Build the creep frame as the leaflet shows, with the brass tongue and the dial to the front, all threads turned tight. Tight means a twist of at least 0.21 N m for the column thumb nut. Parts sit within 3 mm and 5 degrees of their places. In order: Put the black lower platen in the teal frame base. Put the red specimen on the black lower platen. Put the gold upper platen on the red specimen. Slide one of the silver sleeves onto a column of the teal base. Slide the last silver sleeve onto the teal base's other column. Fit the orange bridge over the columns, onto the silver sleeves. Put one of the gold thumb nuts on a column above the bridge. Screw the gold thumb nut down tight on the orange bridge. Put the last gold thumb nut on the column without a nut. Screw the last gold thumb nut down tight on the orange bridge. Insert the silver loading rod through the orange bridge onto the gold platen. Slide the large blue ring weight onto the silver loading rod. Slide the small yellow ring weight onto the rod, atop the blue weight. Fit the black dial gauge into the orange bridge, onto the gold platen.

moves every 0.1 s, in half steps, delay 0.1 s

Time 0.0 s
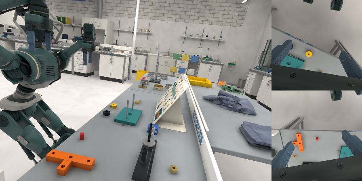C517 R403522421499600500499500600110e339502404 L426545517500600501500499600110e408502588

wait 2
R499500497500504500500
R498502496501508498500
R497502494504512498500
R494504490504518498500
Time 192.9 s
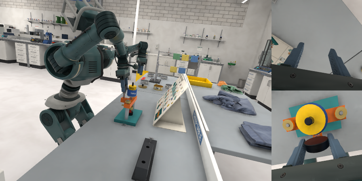C517 R491575482516599495476499403049e470490417 L515561563500600500476500597058e477524624

R500510500
R500510500
R500510500
R500510500
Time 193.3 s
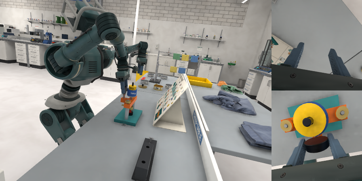C517 R491577482516599495476499403049e471491417 L515561563500600500476500597058e477524624

R500510500
R500512500
R500512500
R500510500
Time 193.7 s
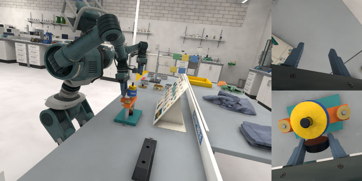C517 R491580482516599495476499403049e472492418 L515561563500600500476500597058e477524624

R500510500
R500510500
R500510500
R500508500
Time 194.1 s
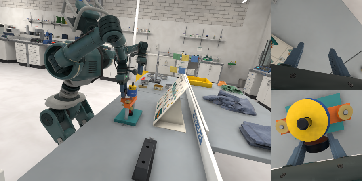C517 R491582482516599495476499403049e473493419 L515561563500600500476500597058e477524624

R500500500
hold
hold
hold
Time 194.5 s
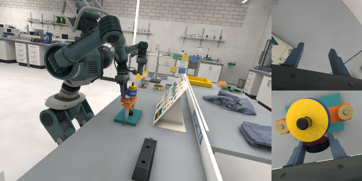C517 R491582482516599495476499403049e473493419 L515561563500600500476500597058e477524624

hold
hold
R500500500500500500513
hold
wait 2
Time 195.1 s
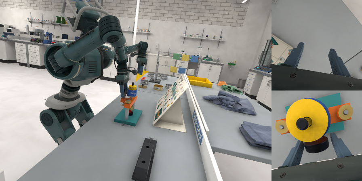C517 R491582482516599495476499403062e473493419 L515561563500600500476500597058e477524624

hold
hold
R500474500
R500448500
R497430498
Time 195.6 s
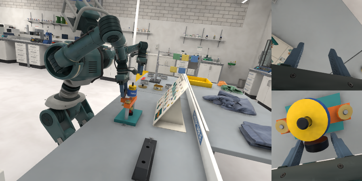C517 R491580482516599495476499403062e472492418 L516561563500600500476500597058e477524624

R493422492
R484420472
R471424451500500500503
R457436431
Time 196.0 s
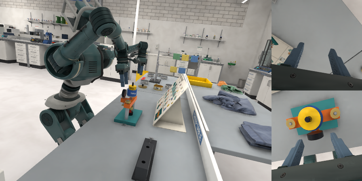C517 R490564480517599495476499403062e465487412 L516561563500600500476500597058e477524624

R450450418
R447468409499500502503e412514412
R444486405499500502504e407528414
R447502412
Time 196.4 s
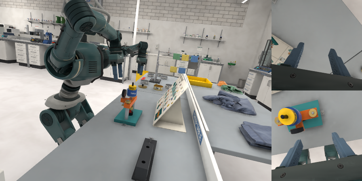C517 R480552463517598496476500403068e448487394 L515561563500600500476500597058e477524624

R454510425
R466512443
R476510461
R489506480
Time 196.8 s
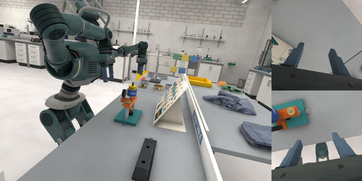C517 R471553448517599496476500403069e431497380 L515561563500600500476500597058e477524624

hold
hold
hold
hold
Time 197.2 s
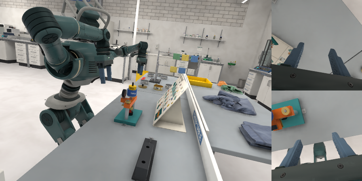C517 R469554444516599495476499403069e429499378 L515561563500600500476500597058e477524624

hold
hold
hold
hold
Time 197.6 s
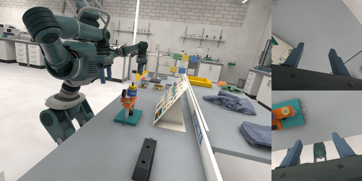C517 R469554444516599495476499403069e429499378 L515561563500600500476500597058e477524624

hold
hold
hold
hold
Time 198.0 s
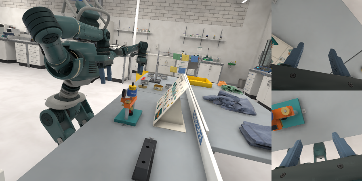C517 R469554444516599495476499403069e429499378 L515561563500600500476500597058e477524624

done
